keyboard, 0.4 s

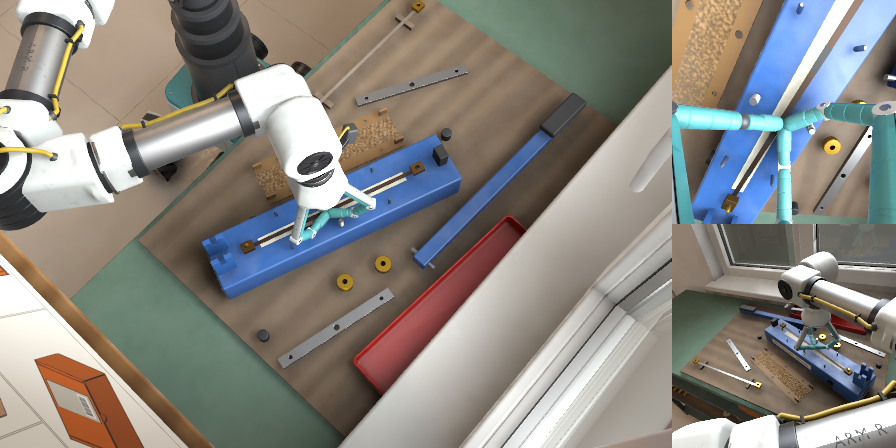R -61 1081 426, 5 100 3, 41 1 -91, 0, tips 0 -8 166, 5 3 167, -5 3 167. Base. Camera 1136, -4 93 36, 100 5 0

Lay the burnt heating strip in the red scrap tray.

> r7 k1 j1 thumb 0 1 0
